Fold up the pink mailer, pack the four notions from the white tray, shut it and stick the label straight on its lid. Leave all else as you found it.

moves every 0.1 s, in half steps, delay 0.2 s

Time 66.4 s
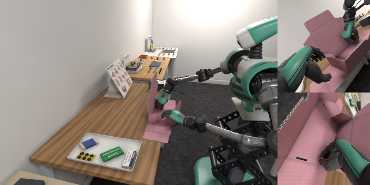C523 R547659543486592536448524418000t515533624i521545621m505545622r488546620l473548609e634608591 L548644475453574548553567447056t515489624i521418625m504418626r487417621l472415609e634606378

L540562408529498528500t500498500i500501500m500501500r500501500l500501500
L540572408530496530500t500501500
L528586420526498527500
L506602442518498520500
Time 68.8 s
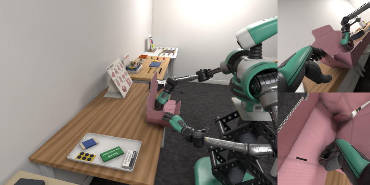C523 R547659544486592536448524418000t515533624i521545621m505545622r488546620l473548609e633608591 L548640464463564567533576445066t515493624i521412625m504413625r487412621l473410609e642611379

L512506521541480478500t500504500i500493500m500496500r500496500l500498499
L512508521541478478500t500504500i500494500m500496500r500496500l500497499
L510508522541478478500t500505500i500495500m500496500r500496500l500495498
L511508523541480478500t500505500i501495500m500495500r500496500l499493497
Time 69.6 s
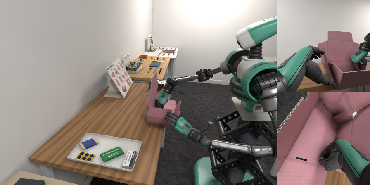C523 R547659544486592536448524418000t515533624i521545621m505545622r488546620l473548609e633608591 L555641474456531584565576506091t515505624i521397624m504402625r487401622l472402606e664630402

L500498547527482496500t500499500i501502501m500501500r500501500l499500500
L484496541504498498500i501504501l500501501
L471492532486512498500t501500500i500508501m501505500r500505500
L466492527479520499500i500508501l500502501
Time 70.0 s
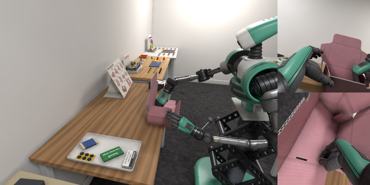C523 R547659544486592536448524418000t515534624i521545622m505546622r488546620l473548609e633608591 L555640482448518583566570526094t515507624i521396625m504400625r487400622l472400605e671635418

L470494521481516498500t500491502i500505502m500501500r500504500l500503502
L482498513488510499500
Lt500489502i500502501m500501500r500503500l500502501
Lm500501500
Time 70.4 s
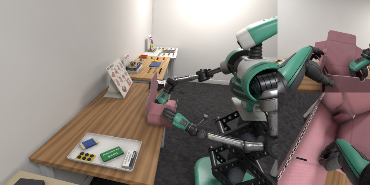C523 R547659544486592536448524418000t515533624i521545621m505545622r488546620l473548609e634608591 L551638486457528586569572511088t515504625i521401626m504403625r487404622l472404607e660634408

Li500502500
hold
L494502505496500500500
L496500515478508504500
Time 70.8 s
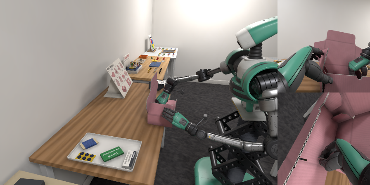C523 R547659544486592536448524418000t515533624i521545621m505545622r488546620l473548609e633608591 L551638486457528586569572511083t515501626i521402626m504404625r487406622l472405607e660634408

L497496526460516508500
L497498530450522506500
L499500529450524502500
L499504529451524495500
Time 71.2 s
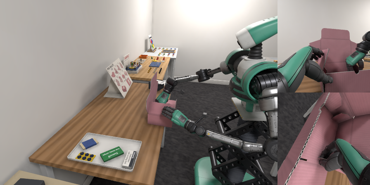C523 R547659544486592536448524418000t515533624i521545621m505545622r488546620l473548609e633608591 L552638489463545581566575488081t515499626i520404626m504404625r487406622l472405607e650628397

L499508529454522491500
L497510521458518491500
L496512515464514490500
L497512512468510489500
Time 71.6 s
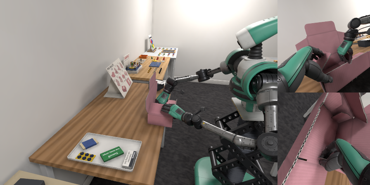C523 R547659544486592536448524418000t515533624i521545621m505545622r488546620l473548609e634608591 L552639493476570567564563457080t515498626i520403626m504404625r487406622l472405607e625607382

L494512512470508488500i501501500e428422503
L494514512470508483500t499498500e437434512
L494516512468508480500t499497500i500502500m500501500e442444519
L494518512467508478500t499496500m500502500e443448525
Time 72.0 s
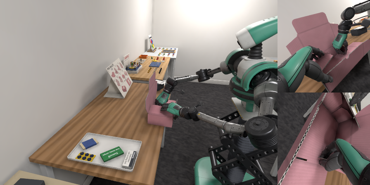C523 R547659544486592536448524418000t515534624i521545622m505545622r488546620l473548609e633608591 L552641494485584552566548442080t516498626i521404626m504402625r487406622l472405607e610591382

L492520511462504472500t499495500i500503500m500503500l500501500e441454535
L491522509460502466500t500494500i500503500m500503500r500503500
L492520506464502471500t500493499i500504500m500503500r500505501l500501501
L495518503471504481500t499492499i500504500m500504500l500501501
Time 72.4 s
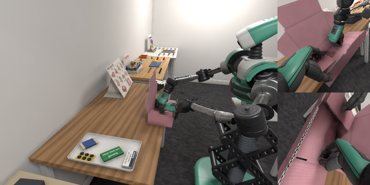C523 R547659544486592536448524418000t515534624i521545622m505546622r488546620l473548609e633608591 L552644494502595531571521432072t516493626i521407626m504405625r488403621l473406607e599582388

L495514498478508495500t499491499i500505500m500504500r499507501l500503502
L493512494485512505500t499489499i500507500m500507500r499509500l499507502
L494512492488516512500t499488498i500509499m500508500r499511500l499509502
L493512490488520512500t499489498i500508499m500507500r499509500l499508502
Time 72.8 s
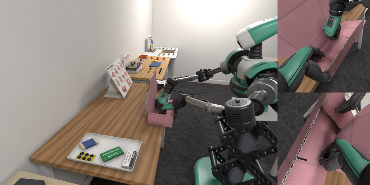C523 R547659544486592536448524418000t515534624i521545622m505546622r488546620l473548609e633608591 L552645494507599515567507426058t517485625i521413626m504410625r488406621l474407608e594580392

R505542511 L489514490491530513500t498498499i500502499m500503500l498503501
L481516489493538512500t496505500m500501500r500506500l498503500
L474518488495544509500t494514500i501493500m500496500r500501500l498497499
L469520490500546504500t493508500i501498500m500501500r500505500l498500499
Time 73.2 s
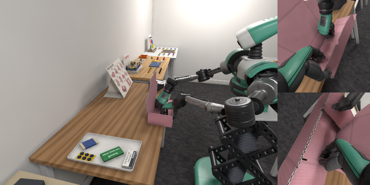C523 R547659544486592536448524418000t515534624i521546622m505546622r488546620l473548609e633608591 L552647492499600508550507414049t522481624i520419625m504417625r487413621l474414610e594579392

L467518496504542500500t491509500i500497500m500499500r500502501l497497499
L472514502506536499500t495500500i500502500m500503500r500501501l497494498
L480512505508530498500t499495500i500502500m500501500r499501500l498494498
L482512504508526498500t501489500i500504500r499501500
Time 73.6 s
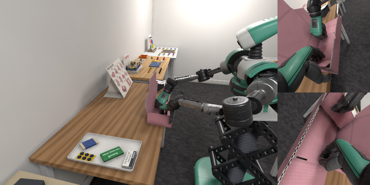C523 R547659543486592536448524418000t515534624i521546622m505545622r488546620l473548609e633608591 L547649490499600509522509403061t514492624i521416625m504416625r488414622l474415610e592580394

L485512505508524498500
L485510505506522499500t501493500i500504500m500502500r500501500
L485510505506522499500t501495499i500504500m500504500e492514520
L486508507508522498500t500496499i500504500m500504500e490512520
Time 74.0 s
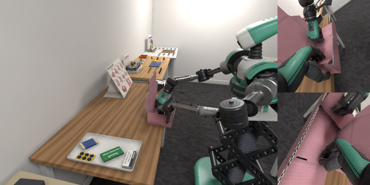C523 R547659543486592536448524418000t515534624i521546622m505545622r488546620l473548609e633608591 L546650491501599514506514401049t515482624i521419625m504417625r487415622l474413610e592583396

L486510507507520497500t500496500i500504500m500504500r500501500
L487510506505520497500t500496500m500504500
L486510504504518498500t500494500i500503500r500501500
L486510504504516498500t500492499i500504500m500503500r500501500l499497499
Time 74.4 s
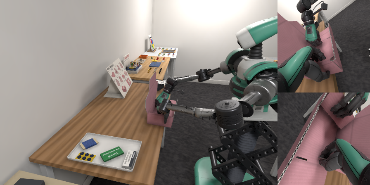C523 R547659543486592536448524418000t515534624i521546622m505545622r488546620l473548609e633608591 L544651492505598519490520402042t516479624i521424625m504421625r488416621l474413610e589587401

L487512502502512499500t500490498i500505499m500503500
R505540511 L489512501498510501500t499489498i500506499m500504500r500502500
R505530511 L491516504492512502500t499489498i499506499
R506520508 L492518511488516503500t498489498i499507499m500504500r500502500
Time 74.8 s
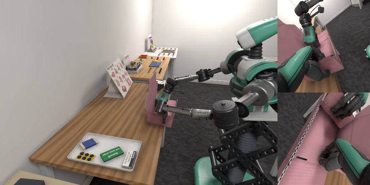C523 R547659544486592536448524418000t515534624i521546622m505546622r488546620l473548609e633608591 L543652491507598520480521404035t517475624i521427625m504424625r488417621l473413610e588589405

R505508506 L494522510491512504500t498489497i499506499m500504499r500502500
R504500505 L497522508495506503500t498487497i500506499m500504499r500502500
R504498503i499490495 L500518504t498485496m500503499r500502500
L501510502496500502500i500505499m500503499r500502500
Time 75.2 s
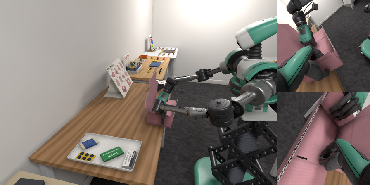C523 R547659544488592536448525418000t515535624i521548623m505547623r488546620l473548609e634607591 L541655492506599514473516405028t516472623i521432624m504429625r488419621l473413610e586589408

Ri499487493m500494497 Lt500488497i500506499m500503500r500503500
L501506502496502502500t500488497i500507499m500503500
Rt502531486 L501506502495502503500t500487497i500508499m500503500r500503500l499498499
Lt500487496i500509498m500504499r500503500
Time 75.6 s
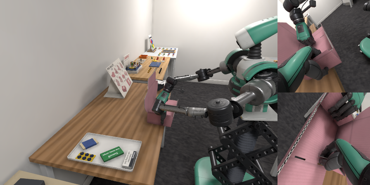C523 R547658544488593536448525418000t515536624i517549623m505547624r488546620l473548609e634607592 L541656492505599512472513405017t516465622i521434624m504432624r488422622l473413610e586589409

L503504501496500502500t500486495i500510497m500505499r500503500
L502506499496500502500t501485495i500510497m500505499r500503500
L502504499495500503500t501484494i499510497r500503499
L500504500495500503500t501484494i499511497m500504499r500504499
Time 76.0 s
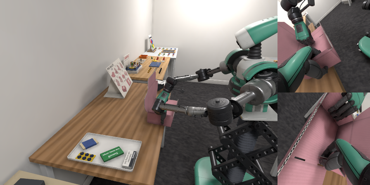C523 R547658544488593536448525418000t515536624i517549623m505547624r488546620l473548609e634607591 L541656491504599510471511405012t516463622i521437624m504435624r488425622l473414610e586589409

L500504500495500503500t501484494i499512497m500505499
Lt501483493i500512496m500505498
L501504497504502500500t501482493i500513496m500506498r500502500
Rt502530486i502486493 L500502496512500497500t501481492i500514495m500506498r500502500
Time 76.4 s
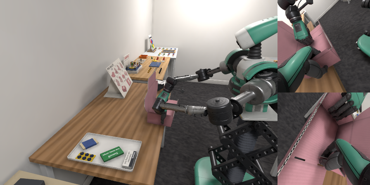C523 R547658544488593536448525418000t515536624i517549623m505547624r488546620l473548609e634607591 L541656491503600507471507405008t516461621i521438624m504437624r488429621l473414610e585588409

L500502496515500495500t501480491r500502500l499497499
L498502496515500495500t501480491i499516494m500508497r500502500
Ri499487494 L498500496515500495500r500502500
L497498495515500495500
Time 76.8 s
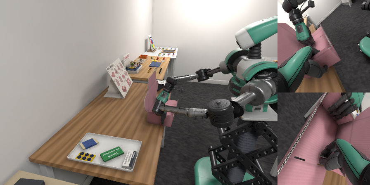C523 R547658545488593536448525418000t516536624i521549623m505547623r488546620l473548609e634607592 L541656490505599516471517406006t516459621i521438624m504437624r488431621l473414610e587590408

L497498493518498496500r500502500
L497498495518498496500
L496498495517498494500e505510497
L496498497519498493500r500502500
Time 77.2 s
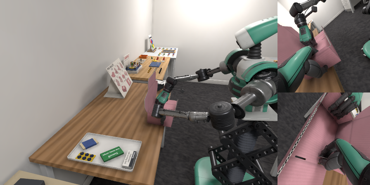C523 R547658545488593536448525418000t516536624i522549623m505547624r488546620l473548609e634607592 L541656490508597525471526408006t516460622i521439624m504438624r488433621l473412610e588592407

Rt500530486i498488494m500493496
L497498499t501477490i499513495r500502500l500501500
hold
hold
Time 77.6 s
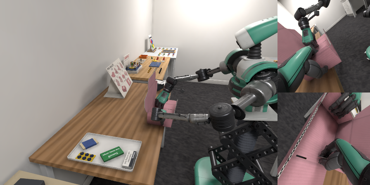C523 R547658544488593536448525418000t515536624i521549623m506548624r488546620l473548609e634607591 L541656489510595531471533410007t516462622i521440624m504439624r488435621l473411609e589594407

Ri500487493m499491495 L499498503492496502500r500502500
L501498506477496507500
L502498508471496509500
L503498507475498508500i500515494m501507496r500502500l499497499
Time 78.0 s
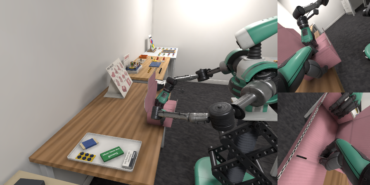C523 R547658544488593536448525418000t515536624i520549623m503547624r488546620l473548609e634607591 L540656489508597522470524407006t516460622i520440624m504439624r488437621l473414610e588592407

L502498504492498502500
L500498500510500498500
L500500496522500494500
L500500496525500492500i499514495m500507497r500502499e510516493
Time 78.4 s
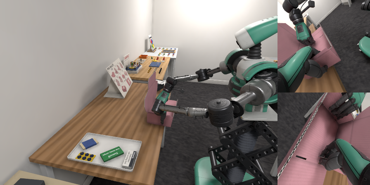C523 R547658544488593536448525418000t515536624i520549623m503547623r488546620l473548609e634607591 L540655490505599513471514405005t516460622i521441624m504440623r488438621l473415610e586589408

L498502496525500492500
L499500498521500492500
L498498501502498499500
L500498504480496505500t501477490i499512495m500505498r500501500l500501500
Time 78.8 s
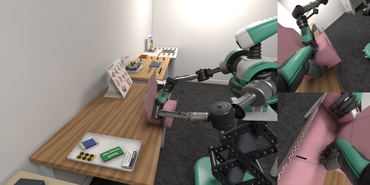C523 R547658544488593536448525418000t515536624i520549623m503547623r488546620l473548609e634607591 L541656489509595528471530409005t516461622i521441624m504441623r488439620l473412609e588592407

L501498506471496509500
L503498507473498508500
L502498504490500502500t501477490i500514494m501507497r500502500l499496499
L500498500510500498500
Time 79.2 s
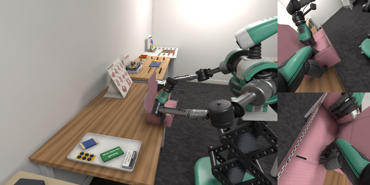C523 R547658544488593536448525418000t515536624i520549623m503547623r488546620l473548609e634607591 L540656489504599513471514405004t515460622i520441624m504440623r488439620l474416610e586589408

L498500496522500494500
L500502496525500492500
L500502496525500492500m500508497r500503499
Rt500529486m502492495 L501500497523500491500
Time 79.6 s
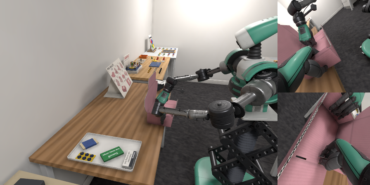C523 R547658544488593536448525418000t515536624i520549623m503547623r488546620l473548609e634607591 L540655489507598521471522407004t515460622i521441624m505440624r488439621l472411609e587591407

L499500498515498495500
hold
Li499512496m500506497l500502501
hold
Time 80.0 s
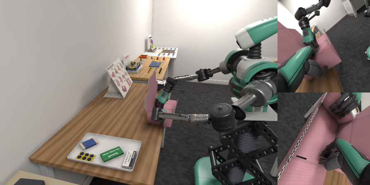C523 R547658545488593536448525418000t515536624i520548623m505547623r488546620l473548609e634607591 L541656489510594531472533410005t515461623i521442624m504442624r488440621l472409609e589594407

hold
L499500503492500502500e494484501
L500498504478500506500
L501498506471500509500
L503498507473500508500i500514494m501508496r500504499
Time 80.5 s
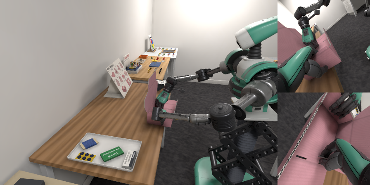C523 R547658544488593536448525418000t515536624i520548623m505547623r488546620l473548609e634607591 L540656489508596525471526408004t515460623i521442625m504441624r488440621l472411609e588591407

L502500504490498502500
L500500500512498497500
L498500496523500493500t502475489
L498500496525500492500
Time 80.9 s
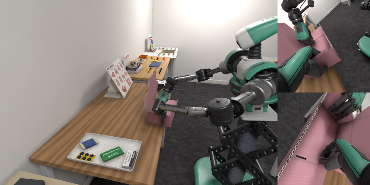C523 R547658544488593536448525418000t515536624i520548623m505547623r488546620l473548609e634607591 L541655490504599511470512405004t515461623i522442624m505442624r488441621l472411609e586588408

L498502496525500492500
L498500496523500493500
L499500498515500495500
hold
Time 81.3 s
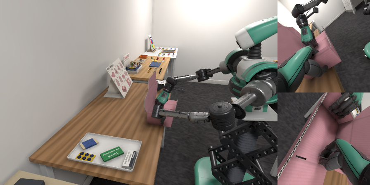C523 R547658544488593536448525418000t515536624i520548623m505547623r488546620l473548609e634607591 L540655489509595529472531409004t515461623i522442624m505441624r488440621l472411609e589594407

hold
L501500502490500502500
L502500504477500507500e488472503
L501498506471500509500i498513495r501505498l501501500
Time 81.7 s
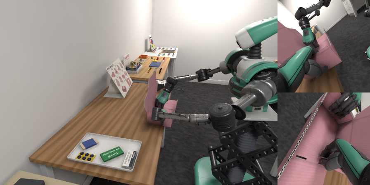C523 R547658544488593536448525418000t515536624i520548623m505547623r488546620l473548609e634607591 L540655489510595531472532410005t515461623i522442624m505442624r488440621l472410609e589594407

L502500508475500508500
L502500504492498502500
L500500500512498497500r500504498l500501500
L498502496522500494500
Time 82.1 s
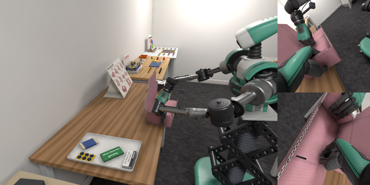C523 R547658544488593536448525418000t515536624i520548623m505547623r488546620l473548609e634607591 L540655489504599513470513405004t515460623i521442624m505441624r488441621l473412609e586588408

L498502496523500493500
L498502496525500492500
L498502496523498493500l500501500
L497500499515498495500
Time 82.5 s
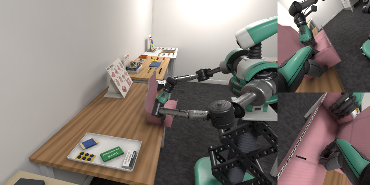C523 R547658544488593536448525418000t515536624i520548623m505547623r488546620l473548609e634607591 L541655489507597523471524407004t515460623i521442625m505441624r488440621l473413609e588591407

hold
hold
hold
L500502500505500497500
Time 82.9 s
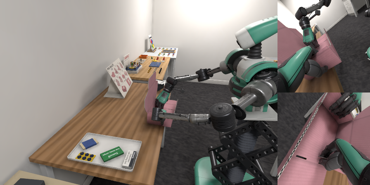C523 R548658544488593536448525418000t515536624i520548623m505547623r488546620l473548609e634607591 L541655489510595531472533410005t515461623i521442624m505441624r488440621l473414609e589594407

L498508501497502488500
L497514504488502479500
L496520506482502475500
L496528506479500475500
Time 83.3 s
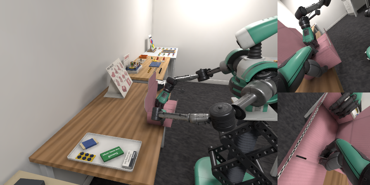C523 R548658544488593536448525418000t515536624i520548623m505547623r488546620l473548609e634607591 L541655489512595529473531409004t515461623i521442624m505441624r488440621l473414609e588594408

L497532504484500481500t504472486i499514494m499506498r500502500l499502500
L499534503
hold
L501536502l499504501
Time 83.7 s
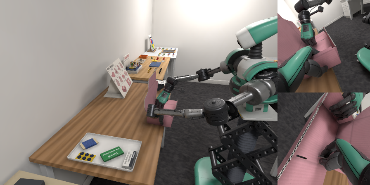C523 R548658545488593536448525418000t515536624i520548623m505547624r488546620l473548609e634607591 L540656489524596517474523406004t515460623i521442624m504441624r488440621l473413609e584593416

hold
hold
hold
L501536502
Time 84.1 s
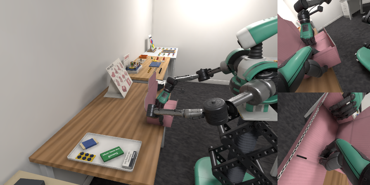C523 R548658545488593536448525418000t514536624i520548623m505547624r488546620l473548609e634607591 L540656489523596518474523406004t516460623i521442624m504441624r488440621l473415609e584593416

L501538502
hold
hold
L502540504
hold
Rt501529487m500490494
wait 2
Lt503477489i499512495m501505498
Lt502480491i499511496m501504498
Lt502482493i500509497m500503499r500502500
Lt501484494m500503499r500501500l499502500
Lt501485494i500508497
Lt501486495i499507497m500502499r500502499
L503540501l499503501
